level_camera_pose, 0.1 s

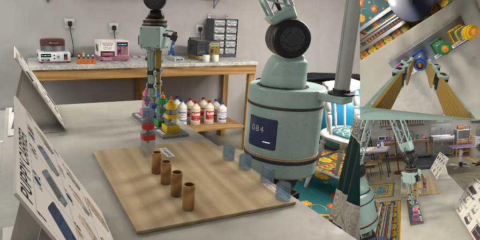R -91 285 1478, 0 100 0, -27 0 -96, 36. Base. Camera 418, 1 26 96, 100 -3 0
R477571620500600500473500404036 B500500500

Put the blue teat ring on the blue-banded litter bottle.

R477572620500600500473500404034
